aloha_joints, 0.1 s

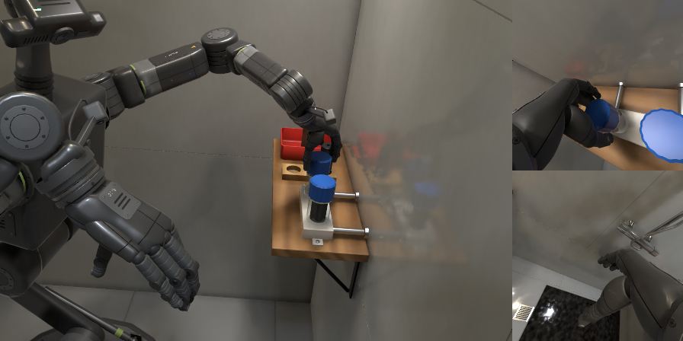R joints 130 77 -77 118 -87 98 -138, 401 -340 275, 0 0 -100, 100 0 0, 96, tips 15 -12 123, 21 106 124, 4 106 125, -13 107 122, -28 104 102. L joints 118 42 -104 94 68 -94 98, 586 277 128, 1 -1 -100, -65 -76 0, 69, tips 15 -5 125, 24 -89 125, 6 -89 126, -10 -40 66, -22 -39 59. Torso joints 191. Base. Camera 592 -729 688, -14 85 -52, 98 19 6
[2.067, 0.741, -1.808, 1.646, 1.185, -1.644, 1.717, 0.72, 0.015, -0.005, 0.125, 0.024, -0.089, 0.125, 0.006, -0.089, 0.126, -0.010, -0.040, 0.066, -0.022, -0.039, 0.059, 2.274, 1.343, -1.339, 2.067, -1.523, 1.705, -2.416, 1.00, 0.015, -0.012, 0.123, 0.021, 0.106, 0.124, 0.004, 0.106, 0.125, -0.013, 0.107, 0.122, -0.028, 0.104, 0.102, 0.191, 0.000, 0.000, 0.000]

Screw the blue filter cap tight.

[2.061, 0.579, -1.850, 1.436, 1.311, -1.865, 2.079, 0.72, 0.016, -0.005, 0.125, 0.024, -0.089, 0.125, 0.006, -0.089, 0.126, -0.010, -0.040, 0.066, -0.021, -0.039, 0.059, 2.273, 1.345, -1.339, 2.069, -1.522, 1.704, -2.416, 1.00, 0.015, -0.012, 0.123, 0.021, 0.106, 0.124, 0.004, 0.106, 0.125, -0.013, 0.107, 0.122, -0.028, 0.104, 0.102, 0.191, 0.000, 0.000, 0.000]
